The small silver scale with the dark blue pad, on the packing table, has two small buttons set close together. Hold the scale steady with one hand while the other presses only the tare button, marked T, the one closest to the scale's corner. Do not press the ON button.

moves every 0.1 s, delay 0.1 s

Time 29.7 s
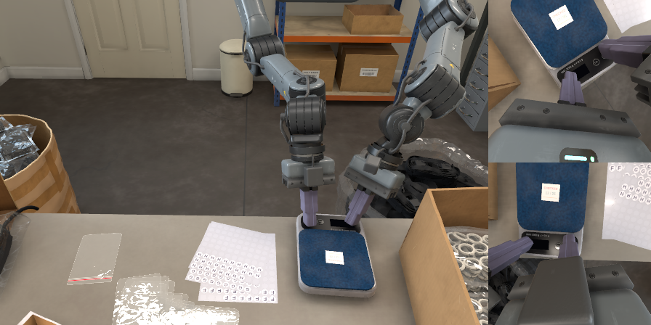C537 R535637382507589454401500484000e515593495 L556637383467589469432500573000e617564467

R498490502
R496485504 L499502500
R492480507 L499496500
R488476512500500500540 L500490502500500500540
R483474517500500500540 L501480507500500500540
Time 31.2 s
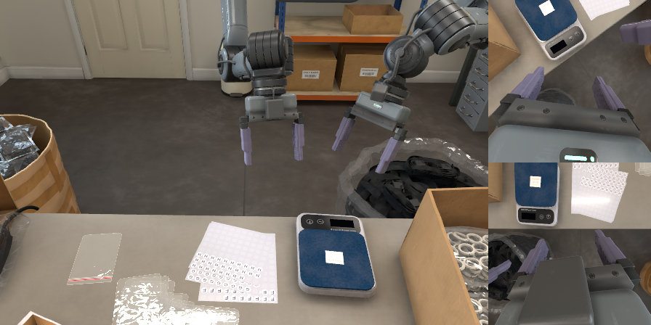C537 R516612401507589455401500484094e496603503 L560614405467589469431500573093e639564471

hold
hold
hold
hold
hold
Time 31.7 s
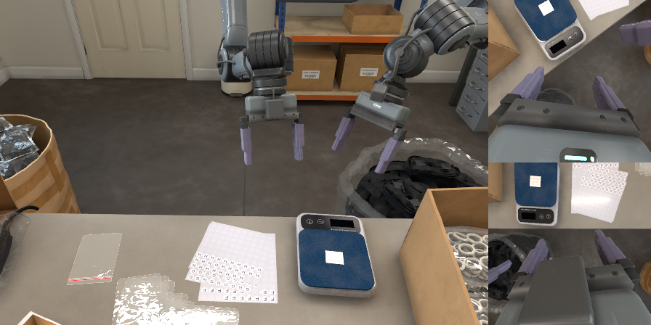C537 R516612401507589455401500484094e496603503 L560614405467589469432500573093e639564471

hold
hold
hold
hold
hold
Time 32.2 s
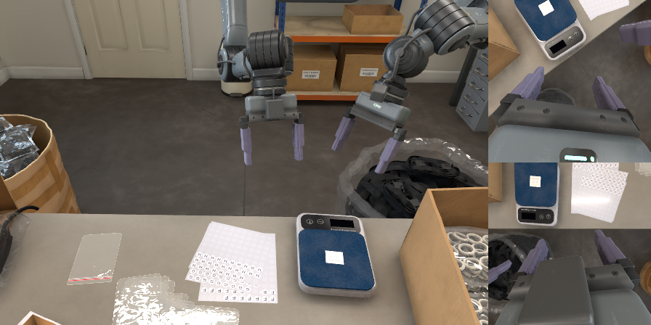C537 R516612401507589455401500484094e496603503 L560614405467589469432500573093e639564471

done
